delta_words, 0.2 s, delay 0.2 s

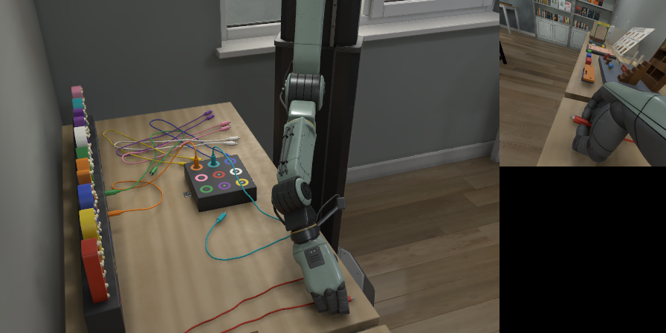R 195 843 768, 34 94 3, 10 0 -100, 5, tips 23 39 128, 24 73 130, 8 52 90, -13 48 79. Base. Camera 840, 0 53 85, 100 1 0

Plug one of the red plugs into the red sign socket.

R down 3 away 1 tipaway 0 close 4t500503501i500497501m500500499r500500500 B500500500
